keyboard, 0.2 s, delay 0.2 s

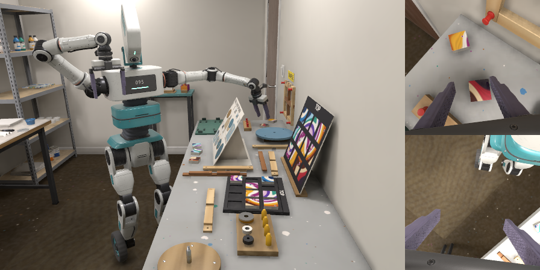R -463 265 1522, 0 100 0, 85 0 52, 128. L 403 554 2105, 32 90 28, 65 0 -76, 70. Base. Camera 633, -1 31 95, 100 4 0

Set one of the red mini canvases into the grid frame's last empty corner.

L> a1 f4 s9
